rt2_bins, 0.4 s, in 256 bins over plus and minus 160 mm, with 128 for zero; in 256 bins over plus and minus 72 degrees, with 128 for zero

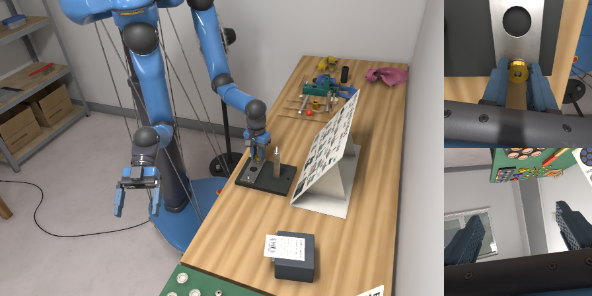R 279 -656 1039, 31 -85 -42, 94 34 0, 94. L 425 -105 828, 0 0 -100, -98 20 0, 26. Base. Camera 802 -1102 1717, -37 70 -61, 91 40 -10

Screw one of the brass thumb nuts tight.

0 128 128 128 128 128 128 0 128 128 128 128 129 39 255 128 128 128
